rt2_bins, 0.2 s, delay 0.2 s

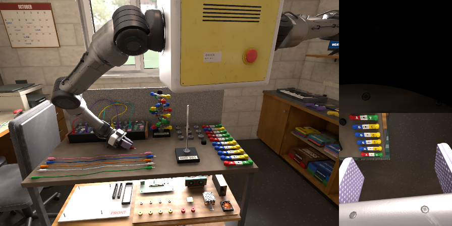R 366 -419 471, 0 0 -100, 0 -100 0, 94. L 353 280 22, -39 -77 -50, 89 -45 0, 10. Camera -514 268 528, 91 -23 -36, -25 -97 -1

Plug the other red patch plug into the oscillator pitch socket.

0 128 128 128 128 128 128 0 131 132 155 128 116 116 254
